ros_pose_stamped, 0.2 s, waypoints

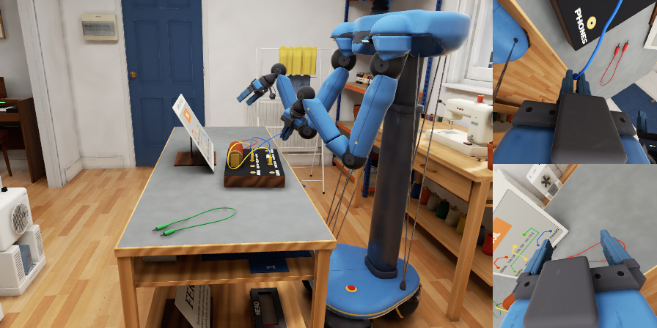R 525 -354 229, 72 -22 -66, -51 -81 -28, 94. L 369 -87 107, 28 -40 -87, 71 -53 47, 11. Base. Camera 701 1490 493, -10 -95 -31, -100 10 1
right_pose: {position: {x: 0.5251, y: -0.3538, z: 0.2290}, orientation: {x: -0.859, y: 0.307, z: -0.410, w: 0.019}}
right_gripper: {position: 0.0940}
left_pose: {position: {x: 0.3686, y: -0.0868, z: 0.1071}, orientation: {x: 0.873, y: 0.417, z: 0.040, w: 0.250}}
left_gripper: {position: 0.0107}
base: {forward: 0.0000, left: 0.0000, turn_left: 0.000}

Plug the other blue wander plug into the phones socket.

right_pose: {position: {x: 0.5253, y: -0.3540, z: 0.2289}, orientation: {x: -0.859, y: 0.307, z: -0.410, w: 0.019}}
left_pose: {position: {x: 0.3943, y: -0.0858, z: 0.1197}, orientation: {x: 0.931, y: 0.255, z: 0.112, w: 0.235}}
left_gripper: {position: 0.0003}
